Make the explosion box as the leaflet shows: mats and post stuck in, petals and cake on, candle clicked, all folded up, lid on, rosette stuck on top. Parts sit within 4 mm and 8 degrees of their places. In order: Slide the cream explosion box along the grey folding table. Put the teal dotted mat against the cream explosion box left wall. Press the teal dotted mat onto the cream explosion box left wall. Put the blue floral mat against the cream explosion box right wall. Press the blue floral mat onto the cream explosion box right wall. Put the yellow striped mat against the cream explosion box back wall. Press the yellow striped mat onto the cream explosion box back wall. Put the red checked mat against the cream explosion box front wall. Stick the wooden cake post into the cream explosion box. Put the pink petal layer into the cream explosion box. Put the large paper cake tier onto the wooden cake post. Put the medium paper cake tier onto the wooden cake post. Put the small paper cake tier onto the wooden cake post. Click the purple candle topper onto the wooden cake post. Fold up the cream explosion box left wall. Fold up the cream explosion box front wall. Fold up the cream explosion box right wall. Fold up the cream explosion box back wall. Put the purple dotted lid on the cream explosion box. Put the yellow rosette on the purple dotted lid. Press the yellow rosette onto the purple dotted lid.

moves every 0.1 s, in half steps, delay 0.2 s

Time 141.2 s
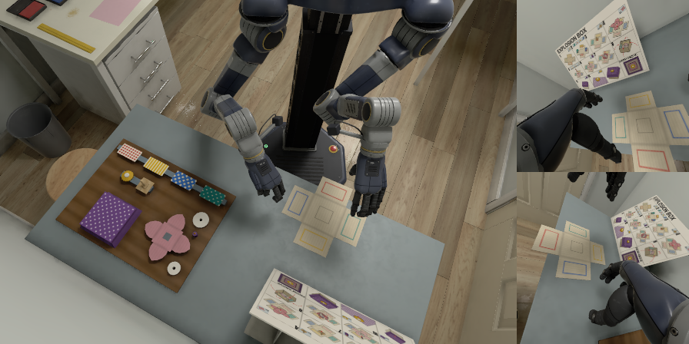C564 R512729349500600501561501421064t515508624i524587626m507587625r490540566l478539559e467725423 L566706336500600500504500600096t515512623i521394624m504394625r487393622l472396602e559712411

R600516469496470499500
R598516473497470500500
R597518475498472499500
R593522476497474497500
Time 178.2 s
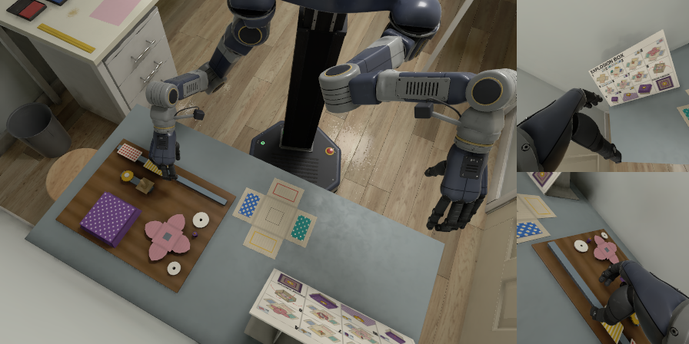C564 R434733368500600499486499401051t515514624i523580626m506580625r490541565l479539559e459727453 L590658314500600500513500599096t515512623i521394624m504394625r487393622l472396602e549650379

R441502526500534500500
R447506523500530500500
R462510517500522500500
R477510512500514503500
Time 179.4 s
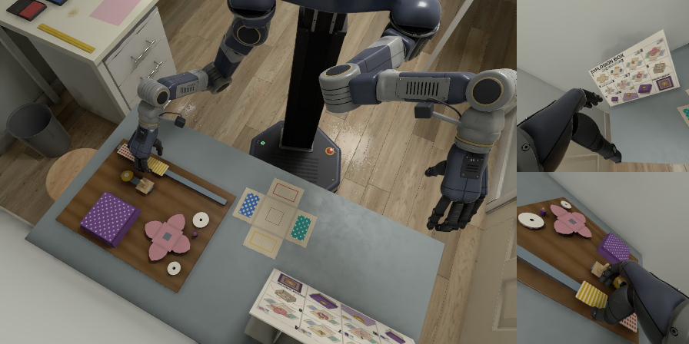C564 R416740376500600499453499412051t515514624i523580626m506580625r490541565l479539559e463729455 L590658314500600500513500599096t515512623i521394624m504394625r487393622l472396602e549650379

R502524501
R502514501
hold
hold
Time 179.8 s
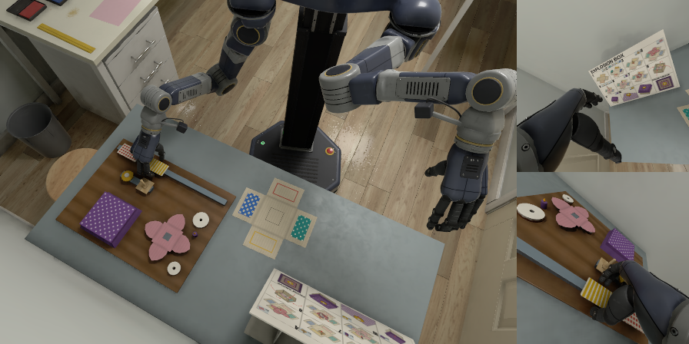C564 R416746375499600498453498412051t515514624i523580626m506580625r490541565l479539559e468731455 L591658314500600500513500599096t515512623i521394624m504394625r487393622l472396602e549650379

hold
Rt500506500i500495500m500495500
hold
Ri500495500m500495500
Rt500501500i500499500m500499500
Rt500503499i500498499m500498499r500500499l500500499
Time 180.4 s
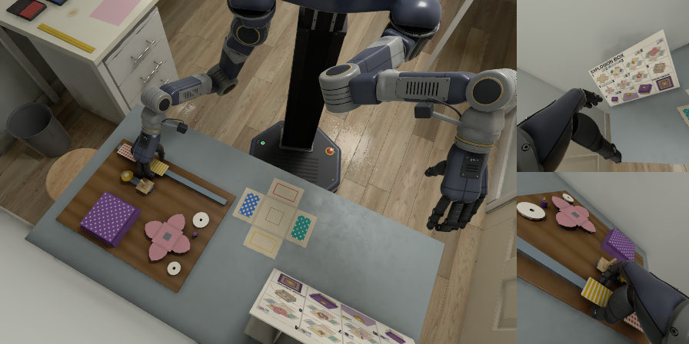C564 R416746375499600498453498412043t515518624i523576626m506576625r490541565l479539559e469731455 L590658314500600500513500599096t515512623i521394624m504394625r487393622l472396602e549650379

Rr500500498l500500498
R503498503t500503500i500498500r500500497
Rm500498500l500500498
Ri500498500r500500498l500501498
hold
R502490501
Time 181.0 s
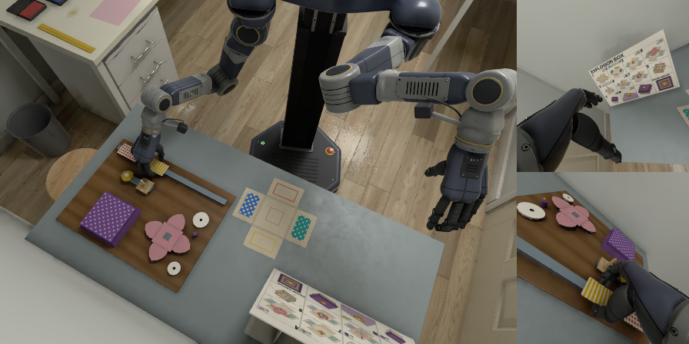C564 R417746375499600498453498412040t515520624i523574626m506574625r490541563l478539557e469731455 L590658314500600500513500599096t515512623i521394624m504394625r487393622l472396602e549650379

R503476500
R516464493t500504500i500497500m500497500
R539464478500498500500i500498500m500498500
R558470462t500499500i501500500m500500501r500500505l501499503
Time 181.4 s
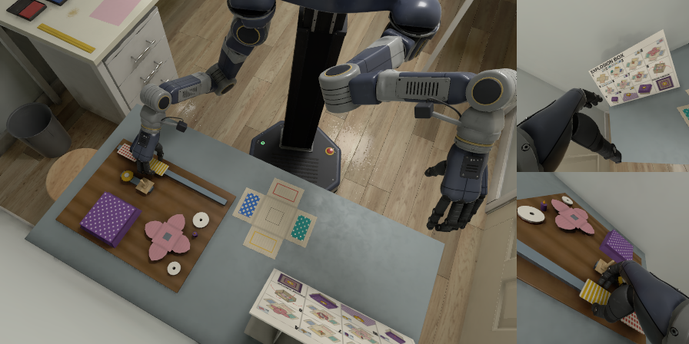C564 R417743375499600498453498412036t515521624i523573625m506573625r490541562l478540556e467730455 L590658314500600500513500599096t515512623i521394624m504394625r487393622l472396602e549650379

R572480451t500499500i500501500m500501500
R582486446500498500500r500499503
R563492462r500500501l500500501
R529496485l500500501
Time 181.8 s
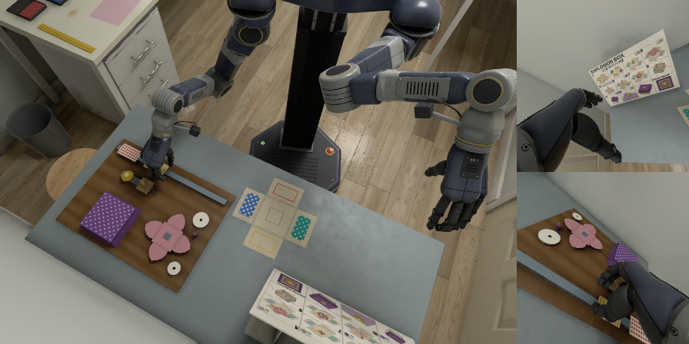C564 R430738366499600498454498411035t515522624i524572625m506572626r490540566l479539559e465730451 L591658314500600500513500599096t515512623i521394624m504394625r487393622l472396602e549650379

hold
hold
R492490509t500496500i500503500m500503500
R481482516t500492500i500507500m500507500
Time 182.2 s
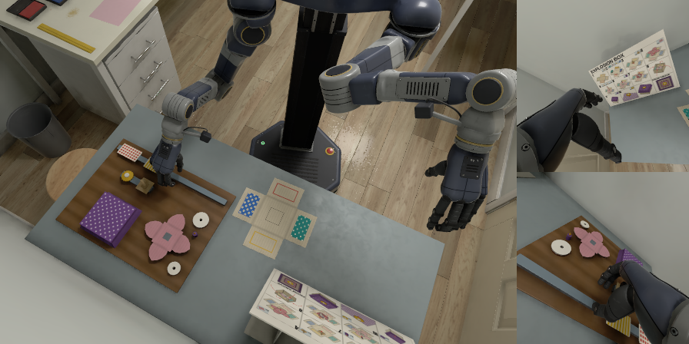C564 R436737362499600498455498411035t515522624i523572625m506572625r490540566l479539560e465730448 L590658314500600500513500599096t515512623i521394624m504394625r487393622l472396602e549650379

R463480529500502500500i500507500m500507500
R444484542
R437492547500502500500
R441500545
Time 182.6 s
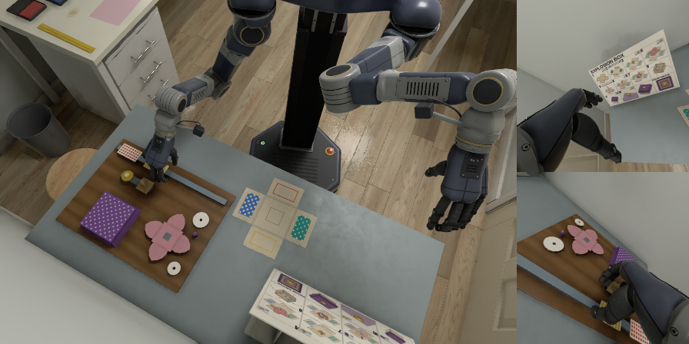C564 R429734366499600498454498411049t515515624i523579625m506579625r490540566l479539560e463729449 L591658314500600500513500599096t515512623i521394624m504394625r487393622l472396602e549650379

R456506534
R475508521
R489506509
hold
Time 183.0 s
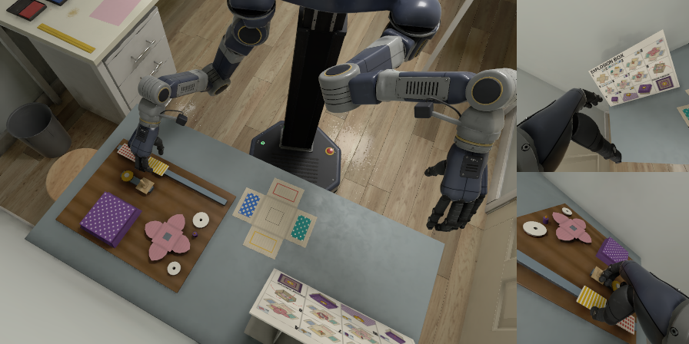C564 R418735375500600498454498411051t515514624i523580625m506580625r490540566l479539560e462728453 L590658314500600500513500599096t515512623i521394624m504394625r487393622l472396602e549650379

hold
hold
R500514503500502503500
R499530504e518508507
R500536503
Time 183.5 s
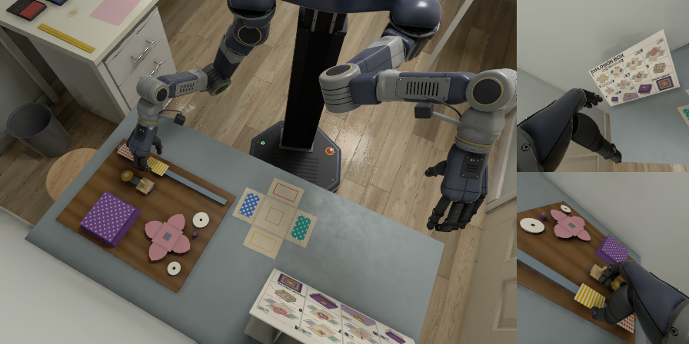C564 R417735375499600498454498411051t515514624i523580625m506580625r490540566l479539560e463729453 L590658314500600500513500599096t515512623i521394624m504394625r487393622l472396602e549650379

R500534503
R502530501
R502524501
R502514501
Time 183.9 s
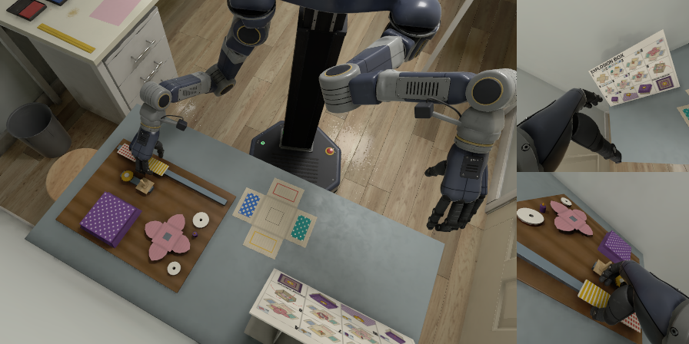C564 R417743376499600499453498412051t515514624i523580625m506580625r490540566l479539560e467731454 L590658314500600500513500599096t515512623i521394624m504394625r487393622l472396602e549650379

hold
hold
hold
Rt500506500i500495500m500495500
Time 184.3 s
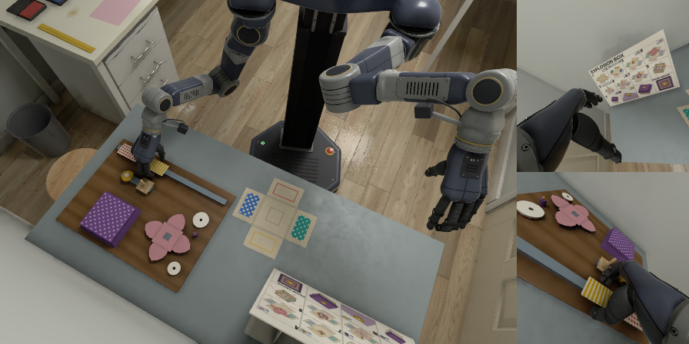C564 R416747375498600499453498412051t515514624i523580625m506580625r490540566l479539560e470732454 L590658314500600500513500599096t515512623i521394624m504394625r487393622l472396602e549650379

hold
Rt500506500i500495500m500495500
Rt500501500i501500500m500499500
Rt500503500i500499500m500498500r500500498l500500499
Rr500500497l500500498
Rt500504499i500498500l501500497
Rt500504499i500497500m500497499r500500497
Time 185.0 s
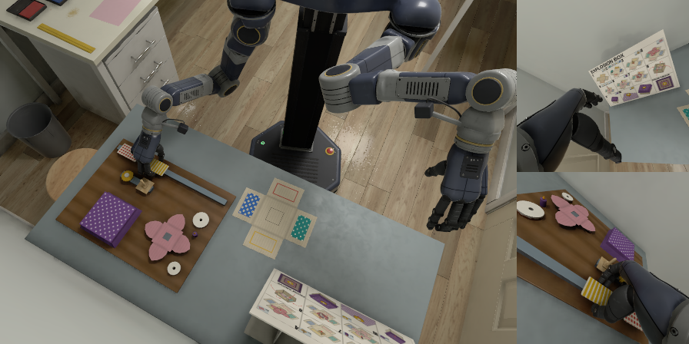C564 R416746375498600499453498412041t515519625i524575625m506575625r490540566l479539559e470732454 L590658314500600500513500599096t515512623i521394624m504394625r487393622l472396602e549650379

Rr500501498l500501498
Rr500501498
R503490503
R504474501
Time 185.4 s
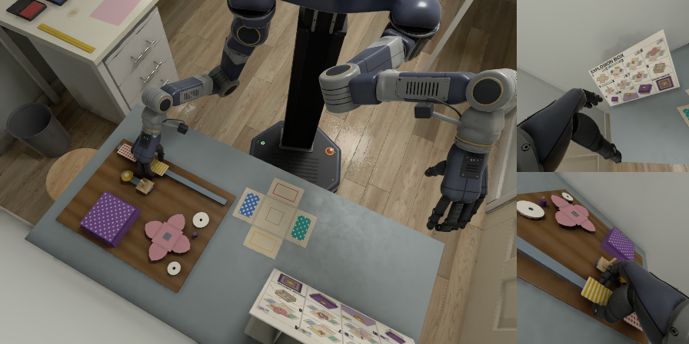C564 R416746375498600499453498412039t515520624i524574625m506574625r490541562l479540556e470732454 L590658314500600500513500599096t515512623i521394624m504394625r487393622l472396602e549650379

R516464493
R538464477
R559472461
R575480451500498500500
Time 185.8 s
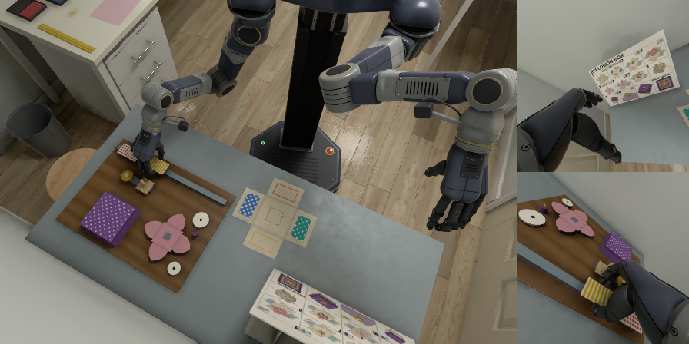C564 R419741374498600498453498412039t515520624i524574626m506574625r490541561l478540556e468731454 L590658314500600500513500599096t515512623i521394624m504394625r487393622l472396602e549650379

R582486446e491496477
R585490446500498500500e486494473
R585492446500498500500e486494467
R585494446
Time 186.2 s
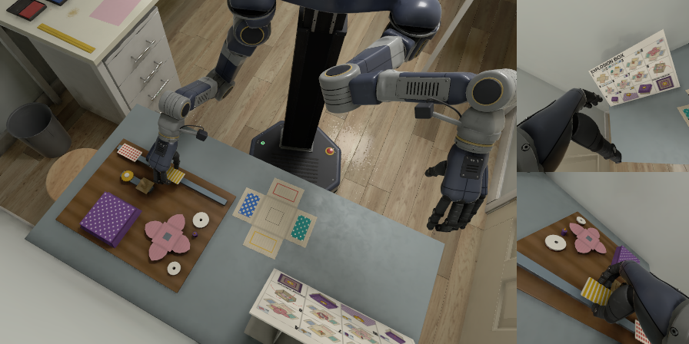C564 R435737363498600499454498411039t515520624i524574625m506574625r490541561l478540556e466730449 L591658314500600500513500599096t515512623i521394624m504394625r487393622l472396602e549650379

R585494446500498500500
R586496444498496499500
R585498443
R585502446500498500500e486482442
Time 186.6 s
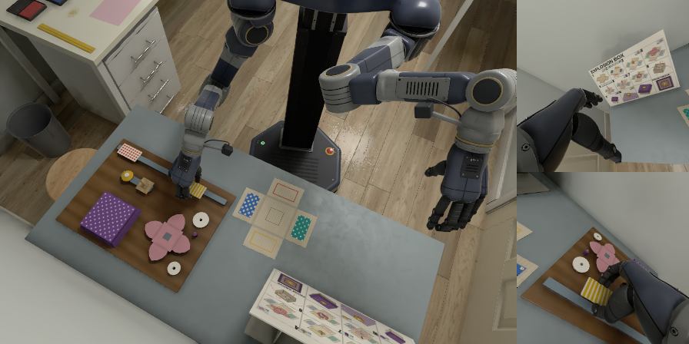C564 R453736350498600499455498411039t515520624i524574626m506574625r490541561l478540556e463729441 L590658314500600500513500599096t515512623i521394624m504394625r487393622l472396602e549650379

R585502446e488478437
R583502445
R583502445498498499500
R585504446
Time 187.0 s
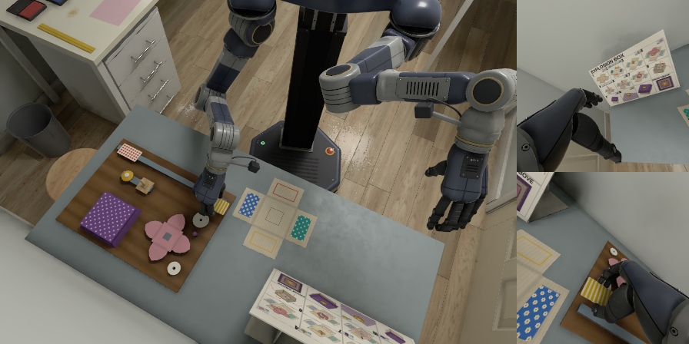C564 R472737337498600499456498410039t515520624i524574626m506574625r490541561l478540556e461725428 L591658314500600500513500599096t515512623i521394624m504394625r487393622l472396602e549650379

R585506446500498500500
R585508446499496502500
R581512448e526474438
R574516453498498499500e529474444
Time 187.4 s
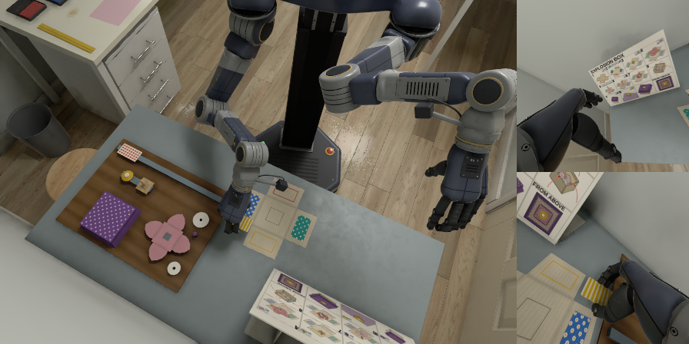C564 R490738325498600499457499410039t515520624i524574626m506574625r490541561l478540556e464721413 L591658314500600500513500599096t515512623i521394624m504394625r487393622l472396602e549650379

R561516462e529480456
R541516477
R520510488
R508504496
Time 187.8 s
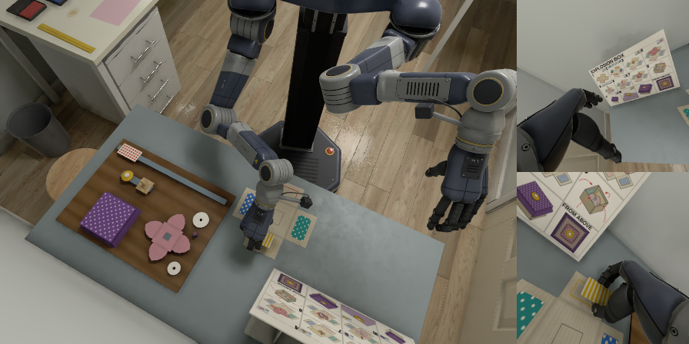C564 R505742315498600499459498409039t515520624i524574626m506574625r490541561l478540556e470715401 L591658314500600500513500599096t515512623i521394624m504394625r487393622l472396602e549650379

hold
hold
hold
hold
hold
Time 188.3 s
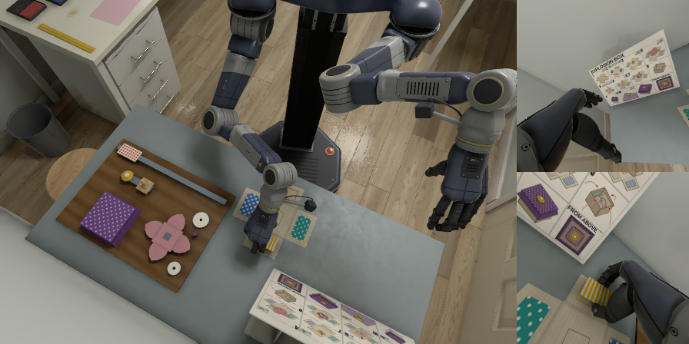C564 R506743314499600499459498409039t515520624i524574626m506574625r490541561l478540556e472715399 L591658314500600500513500599096t515512623i521394624m504394625r487393622l472396602e549650379

R497498503
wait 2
Rt501504500m500498500
hold
R502500501
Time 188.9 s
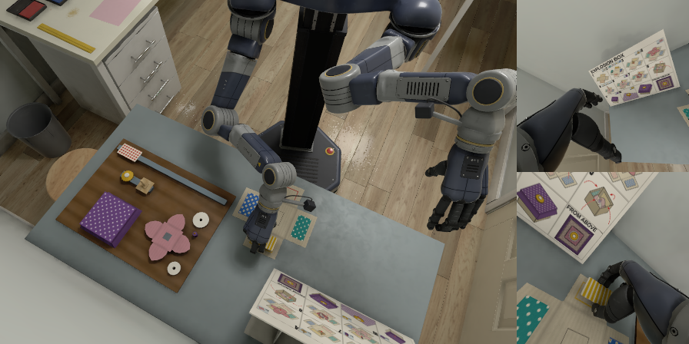C564 R506743314499600499459498409039t515520624i524574626m506574625r490541561l478540556e471715399 L591658314500600500513500599096t515512623i521394624m504394625r487393622l472396602e549650379

R502502501502500504500
R502502501504500508500
R503504500505500512500
R503506500506500515500
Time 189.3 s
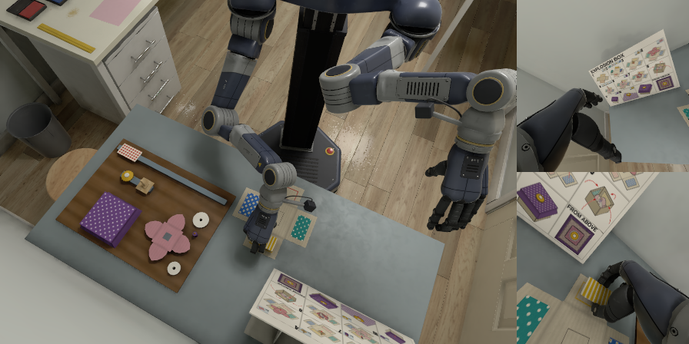C564 R506744314498600499459498409039t515520625i524574626m506574625r490541561l478540556e472715399 L591658314500600500513500599096t515512623i521394624m504394625r487393622l472396602e549650379

R503506500506500515500
R504506501506500515500
R504506501507500516500
R503506500507500514500
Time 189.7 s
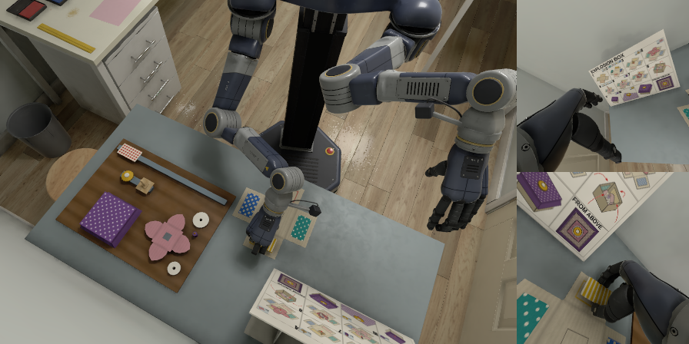C564 R506745313488599503459498409039t515520625i524574626m506574625r490541561l478540556e474713396 L591658314500600500513500599096t515512623i521394624m504394625r487393622l472396602e549650379

R502506501505500512500
R502506501505500512500
R502508501
R502510501
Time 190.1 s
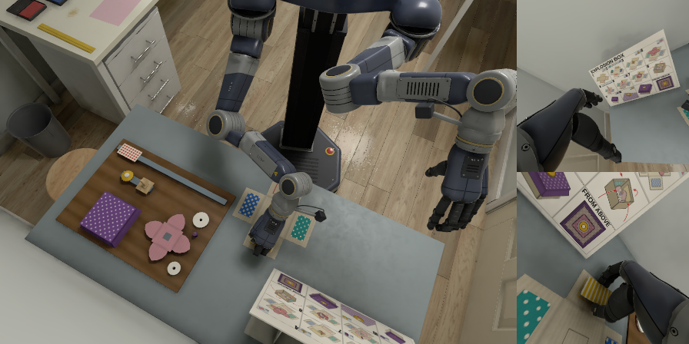C564 R506747313477597508459498409039t515520625i524574626m506574625r490541561l478540556e477710392 L591658314500600500513500599096t515512623i521394624m504394625r487393622l472396602e549650379

R500508503
hold
hold
Rt500502500i500499500m500499500
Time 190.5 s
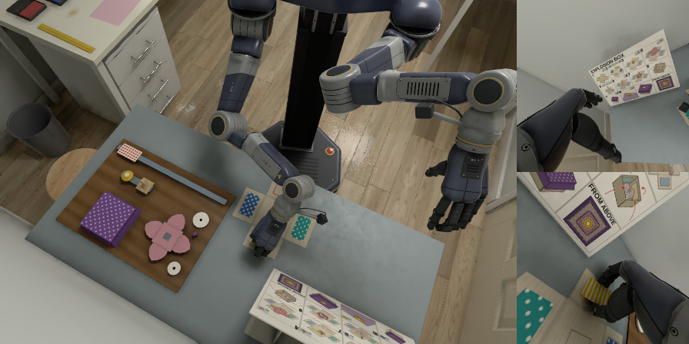C564 R506749313474596510459498409039t515520625i524574625m506574625r490541561l478540556e478710391 L591658314500600500513500599096t515512623i521394624m504394625r487393622l472396602e549650379

Rt500499500i500499500m500499500
Rt500498500i500502500m500502500
Rt500497500i500503500m500503500
Rt500497500i500504500m500504500
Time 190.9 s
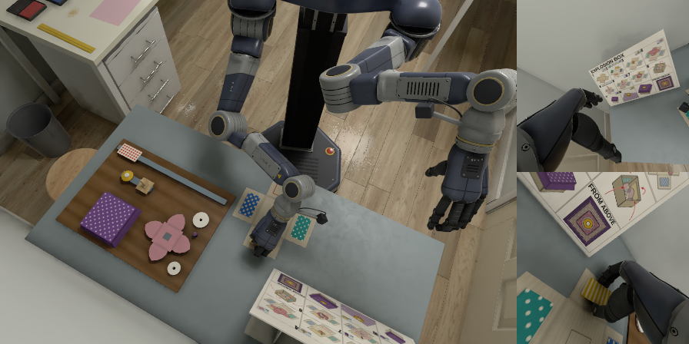C564 R506749313474596510459498409040t515519625i524574625m506574626r490541561l478540556e478710392 L591658314500600500513500599096t515512623i521394624m504394625r487393622l472396602e549650379

hold
Ri500504500
hold
Ri500504500
hold
R500496503
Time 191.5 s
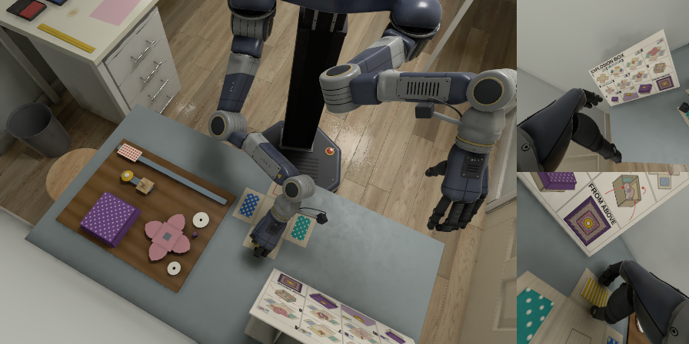C564 R506749313474596510459498409048t515516625i523578625m506578626r490541561l478540556e478710392 L591658314500600500513500599096t515512623i521394624m504394625r487393622l472396602e549650379

R502488504500500497500i501502501
R501486508496500492500i501499501r500500501l500500501
R503492515495500488500i500497500r500500502l500500502
R505498519492500485500m500499500r500499503l501499503
R505500519492500485500r500499503
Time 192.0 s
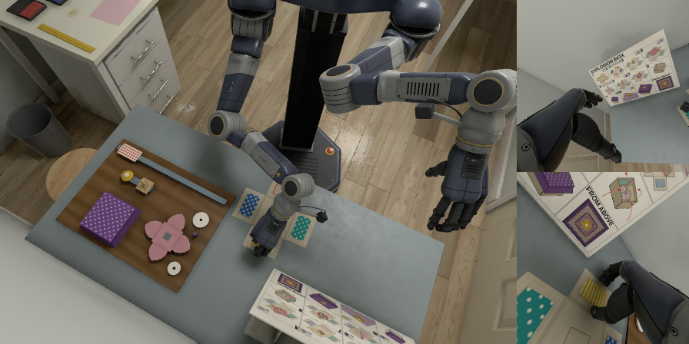C564 R506747314477597509459498409049t515516625i524581626m506578626r490541562l478540556e477711392 L591658314500600500513500599096t515512623i521394624m504394625r487393622l472396602e549650379

R503500518493500484500r500500502e482516524
R503500518493500484500l500500501
R503502518493500484500r500500501
R504502517493500486500
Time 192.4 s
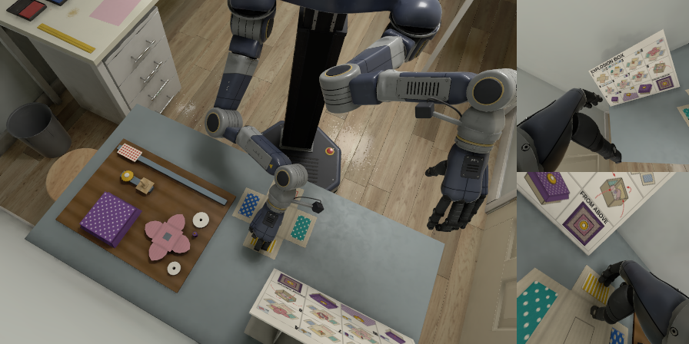C564 R508747318488599503459498409047t515515625i524578625m506578626r490540565l479539559e474715398 L591658314500600500513500599096t515512623i521394624m504394625r487393622l472396602e549650379

R502506513495500490500
R502512507
R500512503
hold
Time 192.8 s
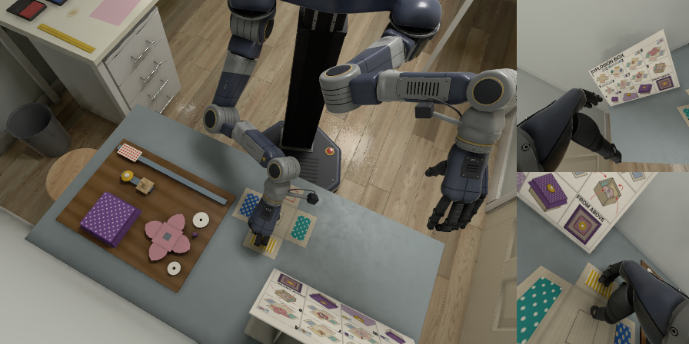C564 R509748321498600498459498409047t515515625i524578625m506578626r490540566l479539559e472719405 L591658314500600500513500599096t515512623i521394624m504394625r487393622l472396602e549650379

Rm500501500
Rt500501500
hold
R499498504t500499500i500502500m500503500
R495484506t500498500m500504500
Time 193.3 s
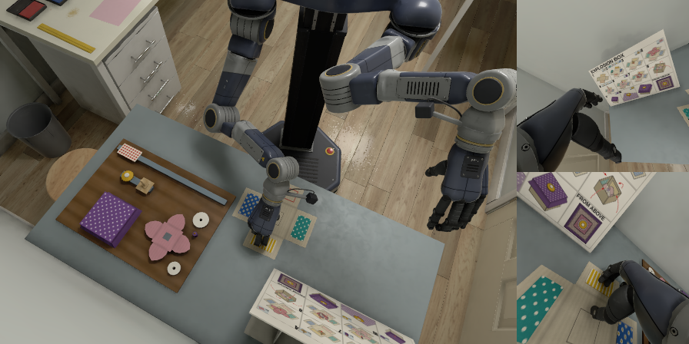C564 R509749321499600498459498409047t515515625i524578625m506577625r490540566l479539559e472720405 L591658314500600500513500599096t515512623i521394624m504394625r487393622l472396602e549650379

R477472515i500502500m500503500
R451466530m500501500
R430470543m500499500
R419474549500502500500e466514553
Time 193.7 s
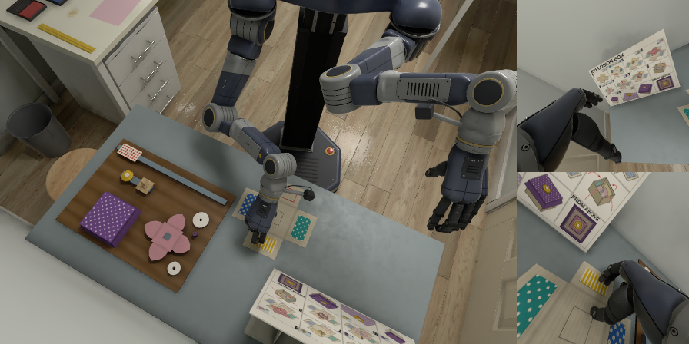C564 R505745323499600498459498409052t515514625i524580625m506581625r490540566l479539559e471720406 L591658314500600500513500599096t515512623i521394624m504394625r487393622l472396602e549650379

R415480551
R415482551
R415484551502502501500
R414486553
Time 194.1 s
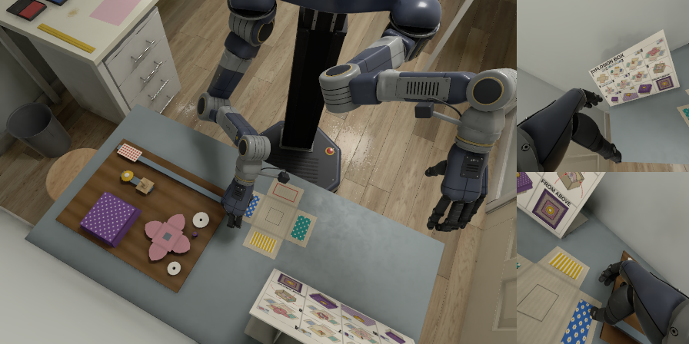C564 R487740333499600498458497409052t515514625i524580625m506580625r490540566l479539559e464724418 L591658314500600500513500599096t515512623i521394624m504394625r487393622l472396602e549650379

R414486553e491510558
R415486551e492506553
R415488551500502500500e498506548
R415490551
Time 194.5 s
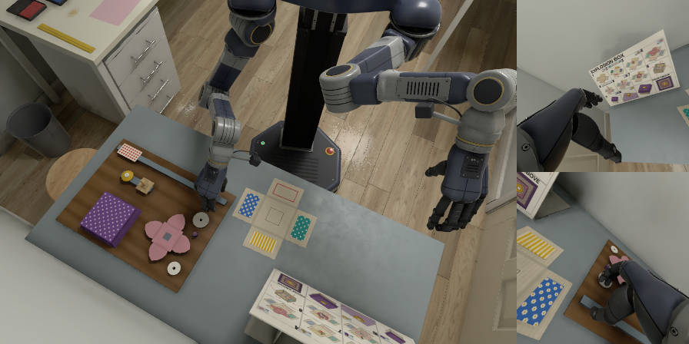C564 R468737345499600498457498410052t515514625i524580625m506580625r490540566l479539559e463728432 L591658314500600500513500599096t515512623i521394624m504394625r487393622l472396602e549650379

R414490553
R414490553502502501500
R415490551
R415492551e487494528
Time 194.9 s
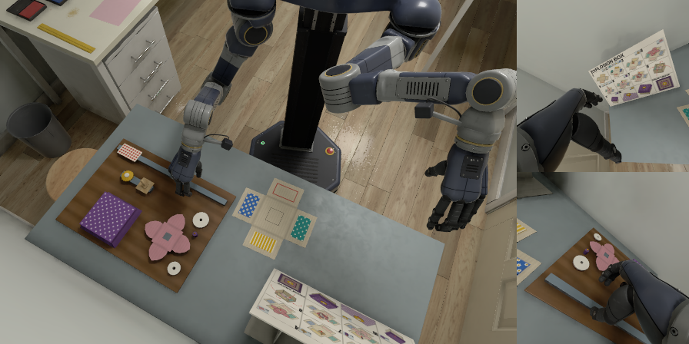C564 R449735356499600498456497410052t515514625i524580625m506580625r490540566l479539559e464730443 L591658314500600500513500599096t515512623i521394624m504394625r487393622l472396602e549650379

R414492553500502500500e484490528
R412492552
R415494551
R415496551500502500500
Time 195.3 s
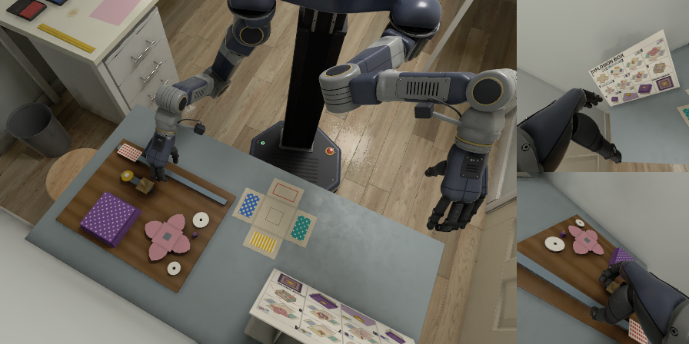C564 R429733367499600498455498411052t515514625i524580625m506580625r490540566l479539559e462729450 L590658314500600500513500599096t515512623i521394624m504394625r487393622l472396602e549650379

R414498553
R414498553502502501500e472480521
R418500551e472480521
R423504548e481488507
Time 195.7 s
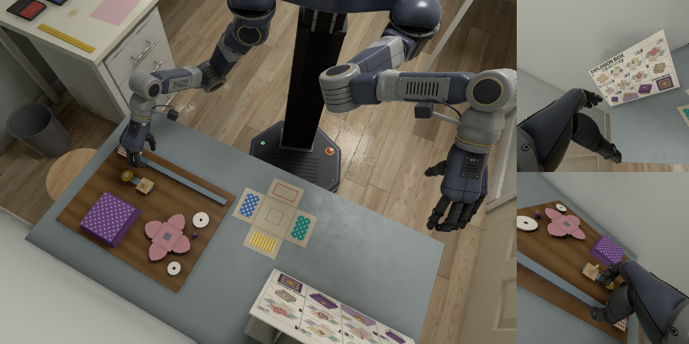C564 R410733379499600498454498411052t515514625i524580625m506580625r490540566l479539559e459726454 L590658314500600500513500599096t515512623i521394624m504394625r487393622l472396602e549650379

R439508538500502500500e491496495
R460510526
R479508516
hold
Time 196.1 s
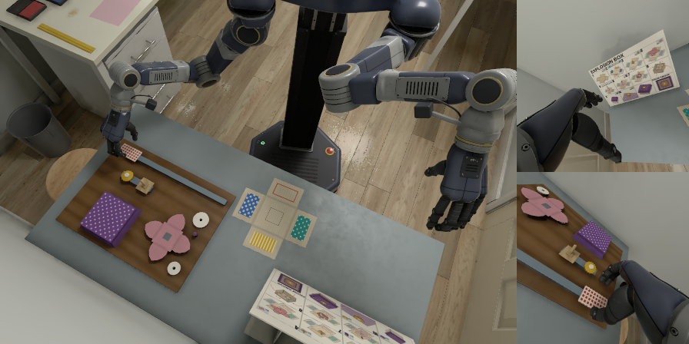C564 R394735388499600499453499412052t515514625i524580625m506580625r490540566l479539559e454723456 L590658314500600500513500599096t515512623i521394624m504394625r487393622l472396602e549650379

hold
R502498501
hold
R501508498
R501522498
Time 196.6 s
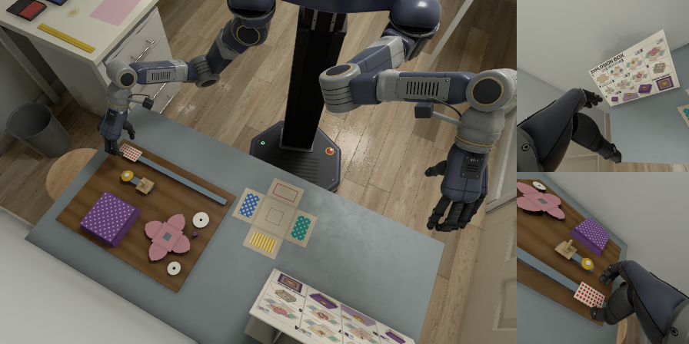C564 R392736389499600499453498412052t515514625i524580625m506580625r490540566l479539559e454723457 L591658314500600500513500599096t515512623i521394624m504394625r487393622l472396602e549650379

R501532498499498502500
R500534500
R502532501
R502528501
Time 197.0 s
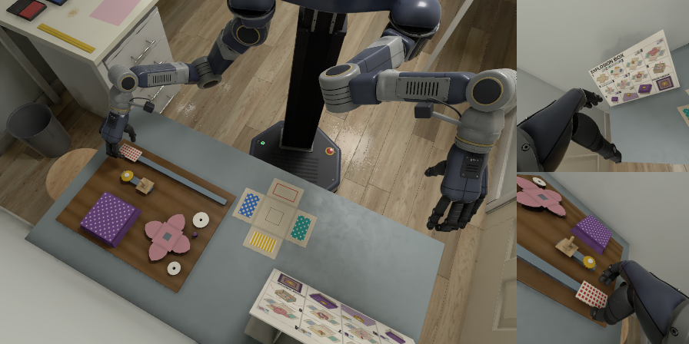C564 R392740388499600499454498411052t515514625i524580625m506580625r490540566l479539559e456724456 L590658314500600500513500599096t515512623i521394624m504394625r487393622l472396602e549650379

R502520501
hold
hold
hold
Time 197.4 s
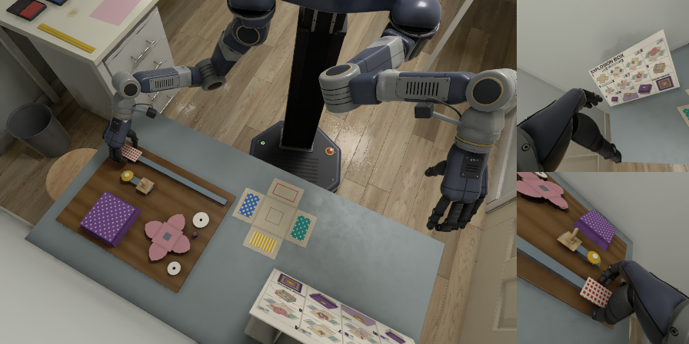C564 R392746388498600498454498411052t515514625i524580625m506580625r490540566l479539559e459726456 L590658314500600500513500599096t515512623i521394624m504394625r487393622l472396602e549650379

hold
hold
R504496501
hold
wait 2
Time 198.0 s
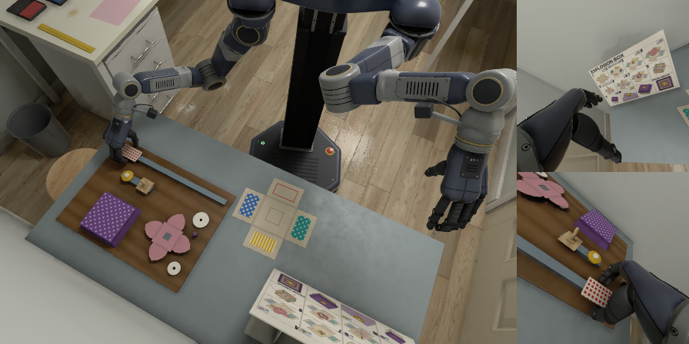C564 R392746388498600498454498411052t515514625i524580625m506580625r490540566l479539559e459726456 L590658314500600500513500599096t515512623i521394624m504394625r487393622l472396602e549650379

Rt500505500i500495500m500495500
hold
Rt500505500i500495500m500495500
Rt500505500i500496500m500496500
Ri500498500m500498500r500500499
Rt500503499r500500498l500500498
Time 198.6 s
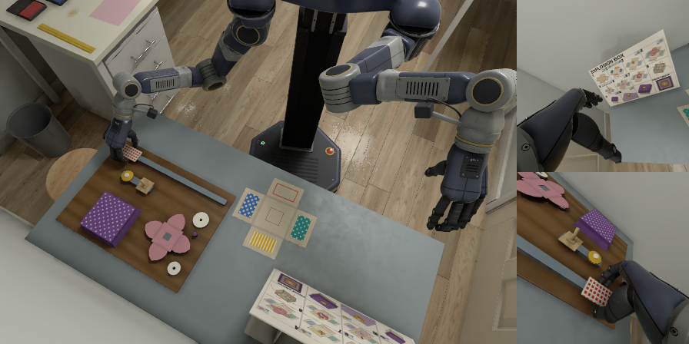C564 R392746388498600498454498411042t515518625i524575625m506575625r490540566l479539559e459726456 L590658314500600500513500599096t515512623i521394624m504394625r487393622l472396602e549650379

Rt500504499i500497499m500497499r500500497
Rr500500497l501500497
Rl501501498
Rr500501498
R503490503
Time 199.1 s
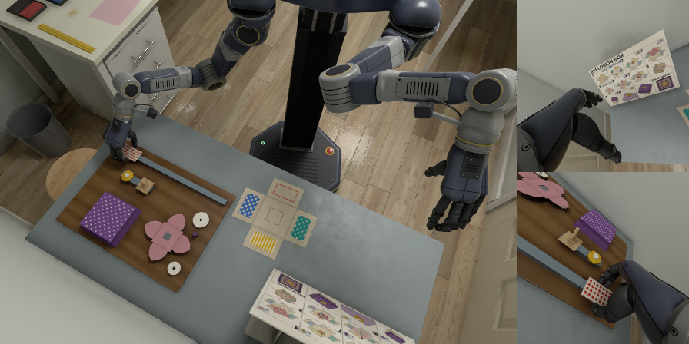C564 R392747388498600498454498411039t515520624i524574625m506574625r490540563l479539557e459726456 L590658314500600500513500599096t515512623i521394624m504394625r487393622l472396602e549650379

R504474501
R521464497
R549464489
R575472482
